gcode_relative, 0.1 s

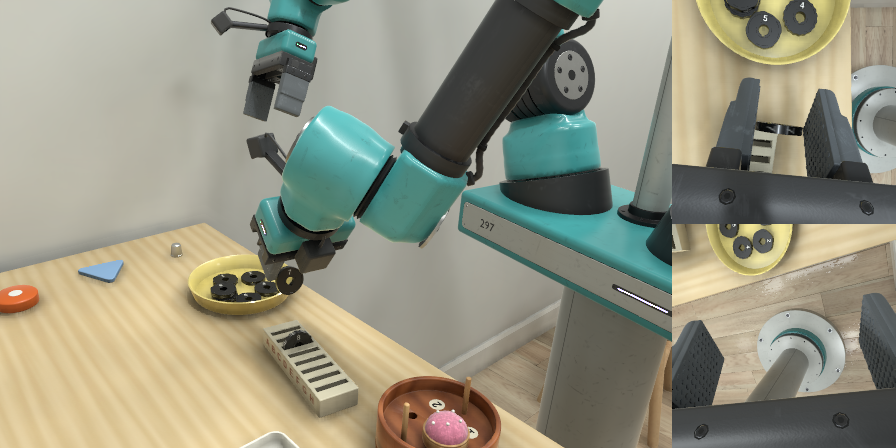R 489 -298 225, 39 26 -89, 5 -97 -26, 94. L 578 -68 96, -3 -61 -79, -100 3 1, 33. Camera 854 498 399, -48 -79 -38, -86 51 3

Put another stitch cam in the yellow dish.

T2 G91 G1 X-3.7 Y-20.0 Z-0.9 A1.3 B-0.1 C0.0 S30.4
